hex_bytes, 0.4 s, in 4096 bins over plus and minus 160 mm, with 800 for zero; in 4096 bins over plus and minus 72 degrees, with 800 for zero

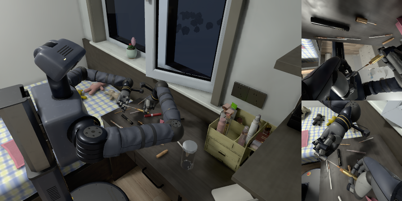R -42 762 953, -38 85 -37, -13 35 93, 2, tips 17 34 107, 19 56 108, 6 45 63, -10 43 56, -22 42 51. L -147 705 947, 15 -35 -93, 35 -86 38, 2, tips 18 -34 106, 18 -57 108, 7 -45 62, -11 -43 56, -22 -42 51. Base. Camera 880, 0 57 82, 100 0 0

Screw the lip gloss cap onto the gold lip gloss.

800800800800800800FFF8008008008008008008008008008008008008008008008CE803809800800800FFF800800800800800800800800800800800800800800800800800800
